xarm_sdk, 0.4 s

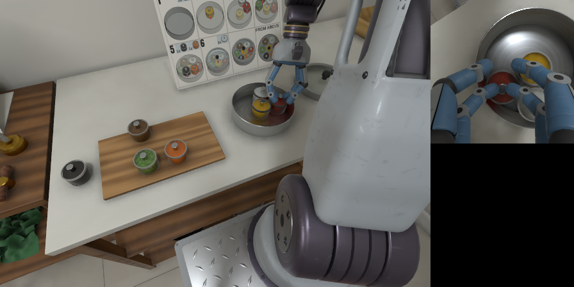R 646 -178 67, -39 22 -90, 50 86 -1, 23, tips 18 -20 147, 18 19 147, -18 12 144, -18 -12 144. Camera 304 163 472, 53 -21 -82, -37 -93 0
arm.set_servo_cartesian([645.9, -178.5, 66.9, -179.6, -26.3, 149.6])
arm.set_gripper_position(155)
arm.move_thumb(18.4, -19.7, 146.7)
arm.move_index(18.4, 19.3, 146.6)
arm.move_middle(-18.4, 11.7, 144.3)
arm.move_ring(-18.4, -12.4, 144.4)

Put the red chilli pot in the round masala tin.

arm.set_servo_cartesian([646.0, -178.5, 66.9, -179.6, -26.2, 149.6])
arm.set_gripper_position(192)
arm.move_thumb(18.4, -21.9, 146.7)
arm.move_index(18.4, 21.3, 146.6)
arm.move_middle(-18.4, 14.4, 144.6)
arm.move_ring(-18.4, -15.1, 144.7)
